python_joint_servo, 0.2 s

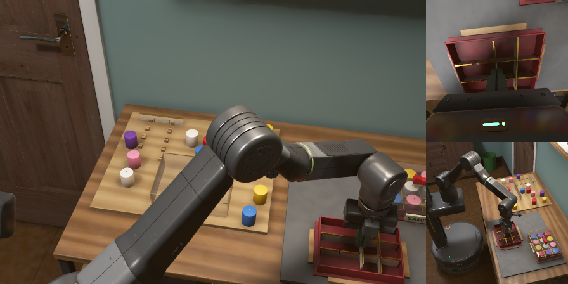R joints 50 58 54 0 67 -50, 432 -543 61, 0 0 -100, 0 -100 0, 2. Torso joints 403. Base. Camera -354 -319 1066, 72 12 -68, 18 -98 1
arm.servo_j([0.870, 1.019, 0.949, -0.002, 1.172, -0.866])
arm.gripper.move(0.002)
torso.move(0.403)
base.move(0.000, 0.000, 0.000)

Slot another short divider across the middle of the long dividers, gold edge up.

arm.servo_j([0.871, 1.038, 0.958, -0.002, 1.145, -0.867])
arm.gripper.move(0.000)
